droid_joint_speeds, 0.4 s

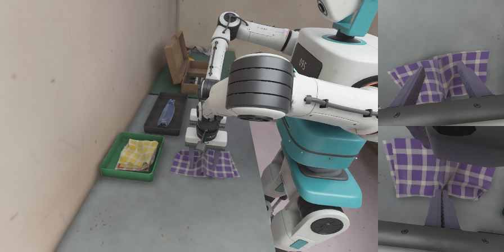R joints 101 13 -121 102 95 -60 -5, 396 -34 51, 0 0 -100, 100 0 0, 2. L joints 108 20 -132 109 -81 44 168, 397 67 52, 0 -14 -99, 100 -1 0, 71. Torso joints 389. Base. Camera 408 623 624, 7 -81 -58, -99 -12 4

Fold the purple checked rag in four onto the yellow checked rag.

[0.03, 0.10, -0.01, 0.08, -0.01, -0.01, -0.03, 0.97, 0.00, -0.06, 0.04, -0.01, 0.01, 0.01, 0.05, 0.42, 0.000, 0.000, 0.000, 0.000]
